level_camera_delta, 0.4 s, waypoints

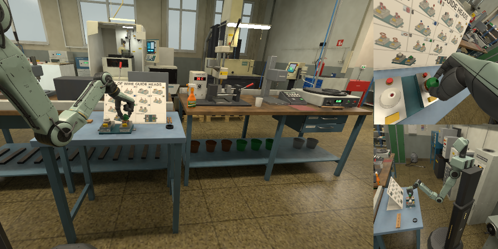R -360 364 1021, 0 100 0, 59 0 80, 14, tips 20 34 148, 20 81 150, 8 53 76, -13 51 67. Base. Camera 1320, 2 37 93, 100 -5 0

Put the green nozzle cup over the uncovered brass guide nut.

R499512499500501499486t501506499i501494499m500500500r500500500 B500500500
